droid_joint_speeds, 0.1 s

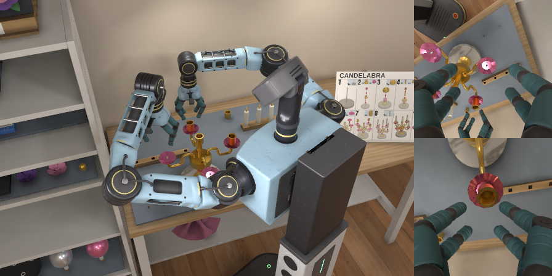R joints 108 10 -99 69 110 -90 0, 516 -7 248, -1 2 -100, 53 85 1, 41, tips 18 -29 131, 19 28 131, -19 23 130, -19 -23 130. L joints 125 62 -90 115 -61 104 93, 383 222 359, 6 -9 -99, 81 58 0, 65, tips 18 40 131, 19 -41 131, -19 -40 131, -19 40 131. Torso joints 648. Base. Camera -499 751 1285, 57 -47 -68, -65 -76 -3

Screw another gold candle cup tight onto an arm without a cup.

[-0.09, 0.49, 0.09, -0.04, -0.21, -0.21, -1.62, 0.64, 0.000, 0.000, 0.000, 0.000, 0.000, 0.000, 0.000, 0.000, 0.000, 0.000, -0.016, 0.002, 0.00, -0.01, 0.00, 0.00, 0.00, 0.00, 0.00, 0.41, 0.000, 0.000, 0.000, 0.000, 0.000, 0.000, 0.000, 0.000, 0.000, 0.000, 0.000, 0.000, 0.000, 0.000, 0.000, 0.00]
